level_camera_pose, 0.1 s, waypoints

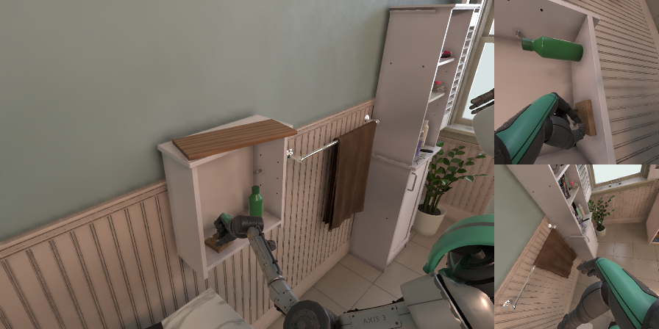R 718 274 941, -77 57 30, 58 41 70, 96, tips 15 -12 123, 21 106 124, 4 106 125, -13 107 122, -28 104 102. L -104 673 777, -64 76 9, -13 0 -99, 0, tips 15 -36 124, 16 -59 125, 7 -44 72, -10 -40 63, -21 -39 57. Camera 704, -1 45 89, 100 2 0
R679568485423557530558541570096t500500500i500500500m500500500r500500500l500500500 L474668444436576509487500401000t500500500i500500500m500500500r500500500l500500500

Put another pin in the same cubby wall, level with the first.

L474668444436577507488500401000t500492498i501508498m500500496r500500496l500500497
